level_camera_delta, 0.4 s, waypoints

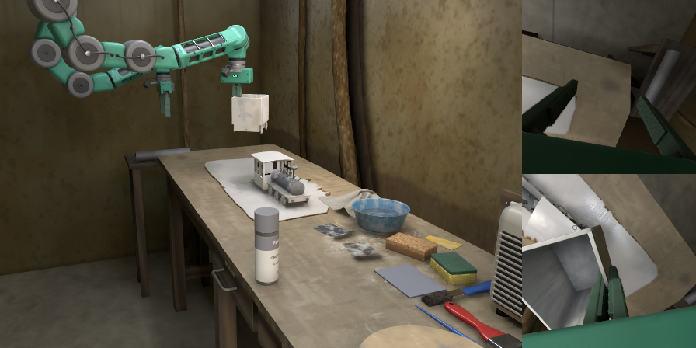R -90 216 1769, -1 100 0, -98 -1 21, 3. L -429 283 2109, 0 100 0, -36 0 93, 104. Base. Camera 502, 0 26 97, 100 0 0

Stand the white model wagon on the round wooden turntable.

R524498478500500499497 L500500500 B500500500
